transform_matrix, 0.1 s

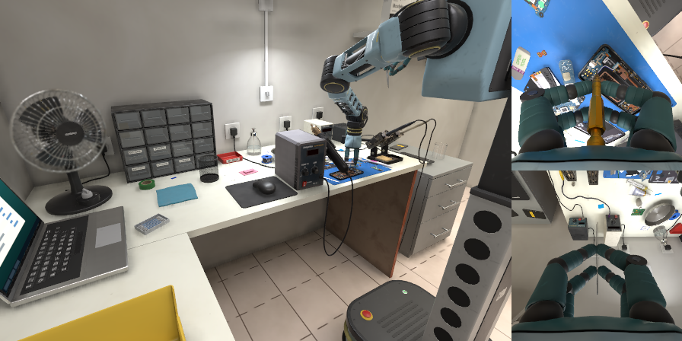R 473 -220 1169, 57 0 -82, 0 100 0, 0, tips 19 -7 130, 19 6 130, -19 9 130, -19 -7 131. L 436 -9 788, 0 0 -100, -68 74 0, 4, tips 19 10 108, 19 -10 109, -19 -6 107, -19 6 107. Base. Camera -331 857 1214, 82 -42 -39, -46 -89 -2
right matrix: -0.820 -0.003 0.572 0.473 -0.002 1.000 0.002 -0.220 -0.572 0.000 -0.820 1.169; gripper: 0.000; thumb: 0.019 -0.007 0.130; index: 0.019 0.006 0.130; middle: -0.019 0.009 0.130; ring: -0.019 -0.007 0.131
left matrix: -0.736 -0.676 -0.003 0.436 -0.676 0.736 -0.002 -0.009 0.004 0.001 -1.000 0.788; gripper: 0.004; thumb: 0.019 0.010 0.108; index: 0.019 -0.010 0.109; middle: -0.019 -0.006 0.107; ring: -0.019 0.006 0.107
base: 0.000 0.000 0.000

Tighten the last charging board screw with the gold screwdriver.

right matrix: -0.820 -0.003 0.572 0.473 -0.003 1.000 0.001 -0.220 -0.572 -0.001 -0.820 1.169; thumb: 0.019 -0.005 0.129; index: 0.019 0.003 0.129; middle: -0.019 0.004 0.129; ring: -0.019 -0.003 0.129
left matrix: -0.719 -0.695 -0.004 0.435 -0.695 0.719 -0.001 -0.008 0.004 0.002 -1.000 0.785; gripper: 0.006; thumb: 0.019 0.012 0.108; index: 0.019 -0.012 0.109; middle: -0.019 -0.008 0.107; ring: -0.019 0.008 0.107
